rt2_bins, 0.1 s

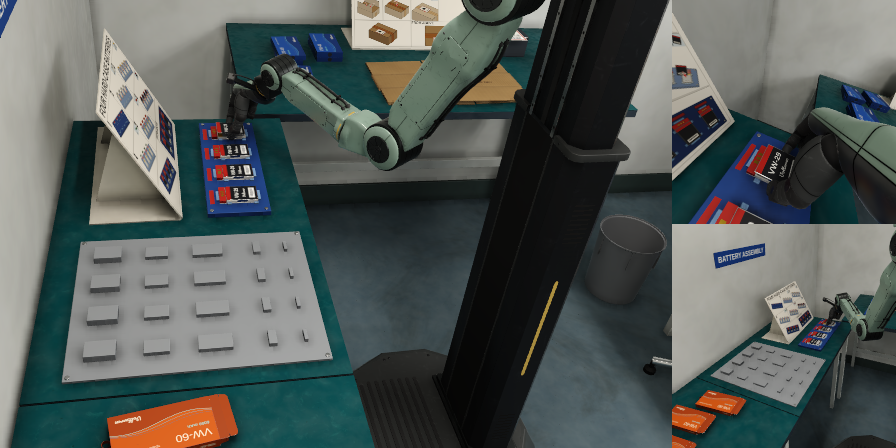R 468 -544 29, 35 -1 -94, -1 -100 1, 31, tips 20 21 148, 19 90 149, 8 53 80, -13 49 72. Base. Camera 628 1054 911, -23 -77 -59, -97 21 9

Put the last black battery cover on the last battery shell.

0 128 128 127 128 128 128 219 128 128 128 128 128 128 128 128 128 128 128 128 128 128 128
